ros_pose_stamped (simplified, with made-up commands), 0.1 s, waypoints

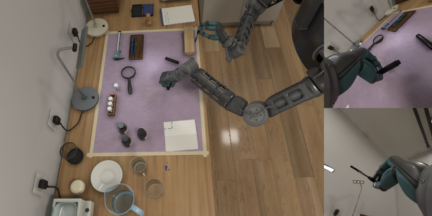R 496 -138 255, 96 -27 -1, -3 -17 98, 8, tips 16 32 124, 24 55 126, 6 55 126, -10 41 59. L 664 47 54, 1 0 -100, -96 28 -1, 12, tips 15 -32 124, 24 -59 126, 6 -60 125, -10 -41 57. Base. Camera 624 814 1243, 6 -47 -88, -100 0 -7
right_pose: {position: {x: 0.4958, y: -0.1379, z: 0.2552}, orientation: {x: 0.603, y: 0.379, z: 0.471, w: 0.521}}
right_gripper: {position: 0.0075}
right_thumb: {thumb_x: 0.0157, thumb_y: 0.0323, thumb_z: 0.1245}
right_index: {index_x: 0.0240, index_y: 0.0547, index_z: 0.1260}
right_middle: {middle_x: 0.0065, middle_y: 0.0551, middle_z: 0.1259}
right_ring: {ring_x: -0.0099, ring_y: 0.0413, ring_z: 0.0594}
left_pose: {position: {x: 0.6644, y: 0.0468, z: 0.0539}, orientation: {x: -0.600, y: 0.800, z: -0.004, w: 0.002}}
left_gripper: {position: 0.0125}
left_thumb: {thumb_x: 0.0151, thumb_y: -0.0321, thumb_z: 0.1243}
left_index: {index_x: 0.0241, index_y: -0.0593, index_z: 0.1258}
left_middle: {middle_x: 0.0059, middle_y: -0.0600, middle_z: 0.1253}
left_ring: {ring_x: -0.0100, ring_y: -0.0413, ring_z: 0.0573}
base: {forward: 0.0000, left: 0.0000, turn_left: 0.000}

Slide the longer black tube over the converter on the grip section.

right_pose: {position: {x: 0.4978, y: -0.1305, z: 0.2552}, orientation: {x: 0.602, y: 0.381, z: 0.472, w: 0.519}}
right_gripper: {position: 0.0000}
right_thumb: {thumb_x: 0.0170, thumb_y: 0.0408, thumb_z: 0.1224}
right_index: {index_x: 0.0231, index_y: 0.0512, index_z: 0.1246}
right_middle: {middle_x: 0.0060, middle_y: 0.0519, middle_z: 0.1243}
right_ring: {ring_x: -0.0099, ring_y: 0.0408, ring_z: 0.0601}
left_pose: {position: {x: 0.6544, y: 0.0700, z: 0.1170}, orientation: {x: -0.604, y: 0.797, z: -0.003, w: 0.000}}
left_gripper: {position: 0.0000}
left_thumb: {thumb_x: 0.0170, thumb_y: -0.0477, thumb_z: 0.1195}
left_index: {index_x: 0.0225, index_y: -0.0503, index_z: 0.1228}
left_middle: {middle_x: 0.0055, middle_y: -0.0531, middle_z: 0.1224}
left_ring: {ring_x: -0.0100, ring_y: -0.0414, ring_z: 0.0571}
base: {forward: 0.0000, left: -0.0001, turn_left: 0.000}
